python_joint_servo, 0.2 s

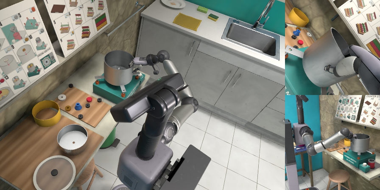R joints 147 107 62 97 -70 -72 -34, 427 -424 210, 28 15 -95, 83 45 32, 0, tips 13 34 105, 16 46 104, 4 44 104, -10 43 102. Torso joints 755. Base. Camera -66 347 1020, 31 -60 -74, -79 -60 16
arm.servo_j([2.559, 1.861, 1.085, 1.686, -1.226, -1.261, -0.598])
arm.gripper.move(0.000)
arm.move_thumb(0.013, 0.034, 0.105)
arm.move_index(0.016, 0.046, 0.104)
arm.move_middle(0.004, 0.044, 0.104)
arm.move_ring(-0.010, 0.043, 0.102)
torso.move(0.755)
base.move(0.000, 0.000, 0.000)

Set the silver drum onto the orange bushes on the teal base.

arm.servo_j([2.556, 1.878, 1.082, 1.697, -1.227, -1.247, -0.609])
arm.move_thumb(0.015, 0.058, 0.093)
arm.move_index(0.017, 0.039, 0.101)
arm.move_middle(0.004, 0.039, 0.101)
arm.move_ring(-0.010, 0.040, 0.100)
